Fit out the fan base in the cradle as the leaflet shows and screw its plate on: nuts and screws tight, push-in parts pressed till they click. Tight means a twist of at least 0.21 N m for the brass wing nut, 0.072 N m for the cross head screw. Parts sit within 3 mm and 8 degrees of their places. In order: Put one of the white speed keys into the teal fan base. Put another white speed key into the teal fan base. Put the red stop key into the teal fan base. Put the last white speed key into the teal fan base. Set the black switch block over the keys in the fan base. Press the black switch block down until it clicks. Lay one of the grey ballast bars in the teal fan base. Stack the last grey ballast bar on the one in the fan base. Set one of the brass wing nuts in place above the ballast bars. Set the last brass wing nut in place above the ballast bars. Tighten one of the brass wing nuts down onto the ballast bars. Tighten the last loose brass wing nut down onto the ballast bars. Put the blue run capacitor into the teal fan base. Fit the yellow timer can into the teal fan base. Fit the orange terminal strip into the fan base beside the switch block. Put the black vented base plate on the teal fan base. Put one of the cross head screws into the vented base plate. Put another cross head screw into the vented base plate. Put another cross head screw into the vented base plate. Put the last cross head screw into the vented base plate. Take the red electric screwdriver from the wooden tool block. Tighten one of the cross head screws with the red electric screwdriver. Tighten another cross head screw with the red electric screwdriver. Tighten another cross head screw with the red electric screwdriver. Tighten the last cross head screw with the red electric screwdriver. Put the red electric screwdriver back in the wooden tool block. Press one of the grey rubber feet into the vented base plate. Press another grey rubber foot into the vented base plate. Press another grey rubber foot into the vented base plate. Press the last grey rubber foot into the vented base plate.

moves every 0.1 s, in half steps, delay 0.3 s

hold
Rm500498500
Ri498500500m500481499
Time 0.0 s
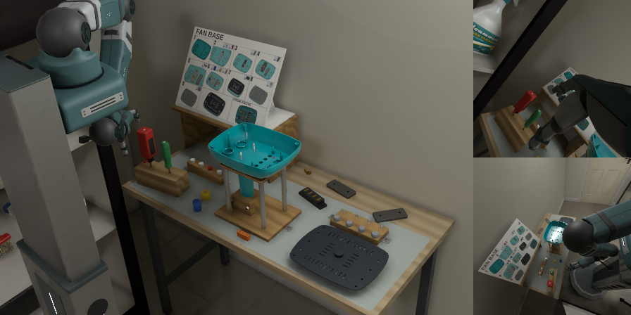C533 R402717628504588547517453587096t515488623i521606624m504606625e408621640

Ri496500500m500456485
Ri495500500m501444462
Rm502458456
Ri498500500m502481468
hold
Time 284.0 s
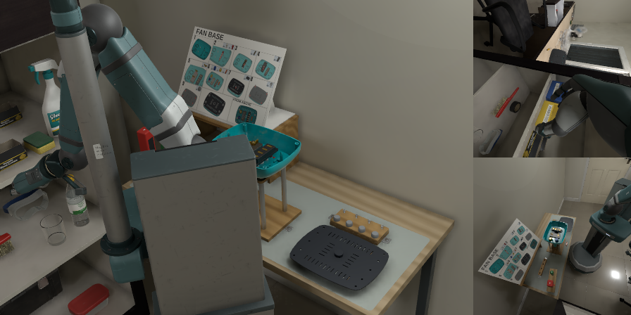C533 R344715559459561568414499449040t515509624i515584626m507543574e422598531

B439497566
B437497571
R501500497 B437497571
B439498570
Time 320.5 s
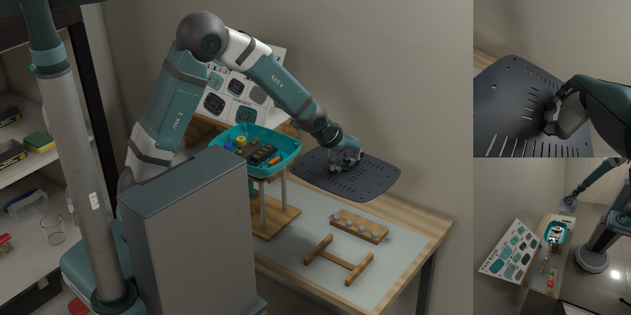C533 R555715558500600500589500545011t517528607i518564608m506545563e476599514

B551499495
B558499496
B564499498
B567500499
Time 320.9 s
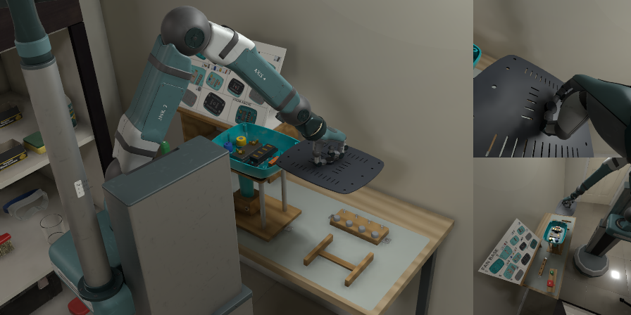C533 R545715570500600500589500545011t517528607i518564608m506545563e467599523

B568500499
B567499498
B565499497
B560500500
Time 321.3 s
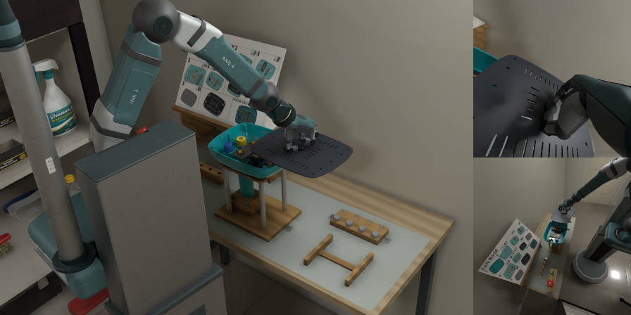C533 R528715590500600500590500545011t517528607i518564608m506545563e450599543

B553500501
B545500499
B535500499
B525500500
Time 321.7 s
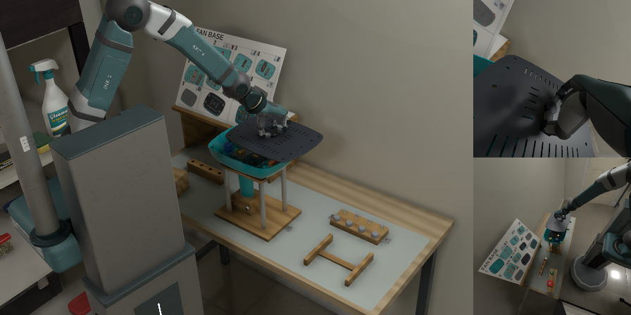C533 R510715609500600500590500544011t517528607i518564608m506545563e432599563

B513500500
hold
hold
hold
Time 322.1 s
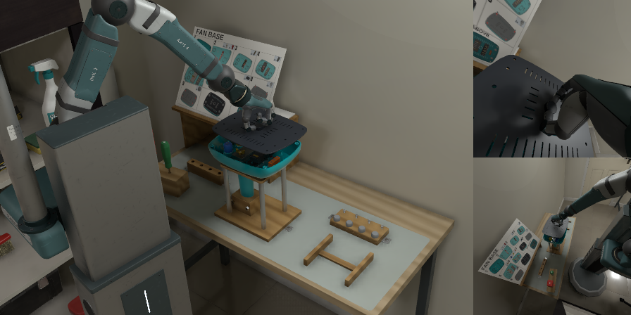C533 R502715619500600500590500544011t517528607i518564608m506545563e422599575

hold
R488478509501498497500 B500500500
R481468512501494497500
R477508513501494497500
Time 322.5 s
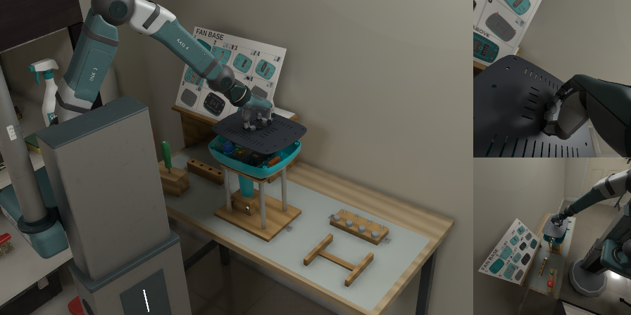C533 R502715619500600500590500544011t517528607i518564608m506545563e421599576

R482560514501496497500
R491578510
R495564504
R496534500
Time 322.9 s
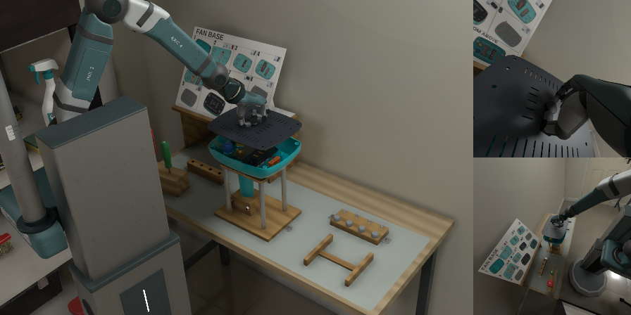C533 R498715621502600501588497546011t517528607i518564608m506545563e419598576

Rt500511494
hold
hold
hold
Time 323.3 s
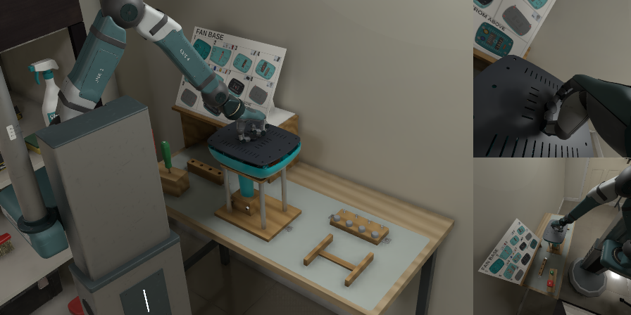C533 R497726622503600501588497547011t517528607i518564608m506545563e426603580

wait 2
R503500501497496499500
R504500500495494498500
R504502499496496500500
R502506499
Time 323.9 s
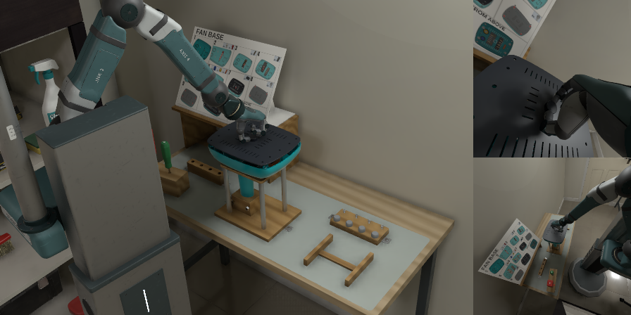C533 R497726622503600501588497547011t517528607i518564608m506545563e426603580

R500508500
R498506501
R498506501
R500510500
